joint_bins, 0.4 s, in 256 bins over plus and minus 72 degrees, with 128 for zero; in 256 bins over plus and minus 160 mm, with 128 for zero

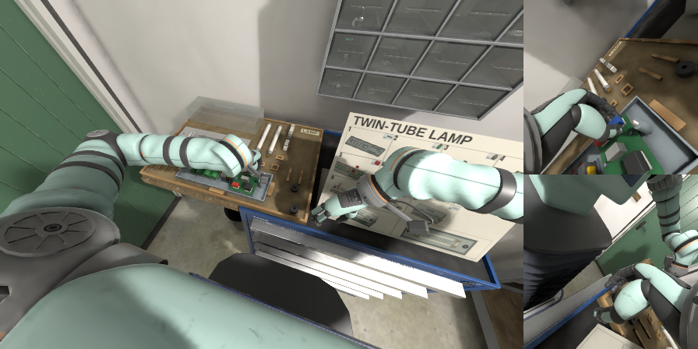R joints 69 62 -69 131 119 -63 -17, 283 -79 1060, 1 0 -100, -34 94 0, 37, tips 13 15 104, 20 64 106, 5 64 105. L joints 51 57 -60 135 68 -108 116, 395 155 1021, 0 1 -100, -100 1 0, 8, tips 12 -30 104, 20 -50 105, 5 -50 105. Torso joints 351. Base. Head 18 52. Camera 81 23 1473, 56 19 -81, 31 -95 -1

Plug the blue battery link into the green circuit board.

128 128 128 128 128 128 128 117 128 128 128 128 128 128 128 128 128 127 128 128 128 127 128 128 36 127 144 134 129 118 131 129 119 131 128 128 128 128 128 128
